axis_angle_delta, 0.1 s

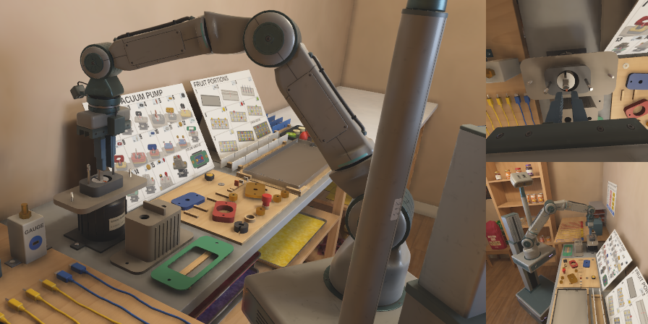R 460 433 186, -1 0 -100, 56 -83 -1, 14. Base. Camera -482 594 563, 82 -44 -35, -44 -89 9

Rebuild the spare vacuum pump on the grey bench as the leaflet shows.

position: 0.8 -2.3 2.4
base: 0.0 0.0 0.0
